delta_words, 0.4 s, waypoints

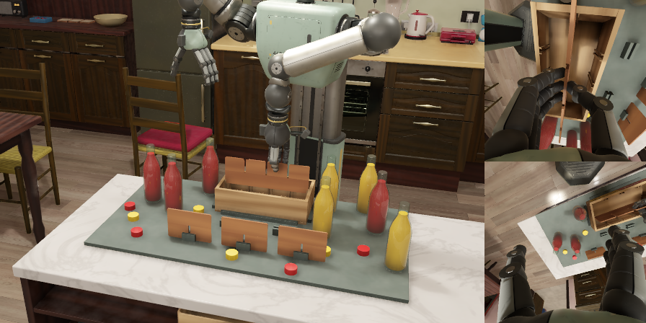R -150 424 1619, 0 100 0, 85 0 -53, 126, tips 0 -75 145, 23 74 147, 0 74 147, -23 74 147. L 114 663 1470, 2 99 11, -26 11 -96, 0, tips 0 10 144, 23 -7 146, 0 -7 146, -23 -7 146. Base. Camera 824, 1 41 91, 100 -1 0

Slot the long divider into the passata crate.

R right 0 tipaway 0 L left 1 down 22 tipaway 0t500487493i500508497m500507497r500508497 B500500500
